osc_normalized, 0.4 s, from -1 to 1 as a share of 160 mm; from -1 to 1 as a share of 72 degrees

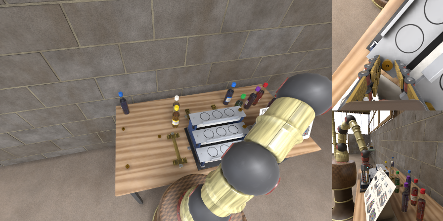R 162 -530 851, 0 0 -100, 90 43 0, 33. Base. Camera 39 147 1716, 55 -31 -77, -50 -87 0

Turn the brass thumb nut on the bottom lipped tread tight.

[-0.003, 0.008, -0.002, 0.000, 0.002, 0.528, 0.50, 0.000, 0.000, 0.000]
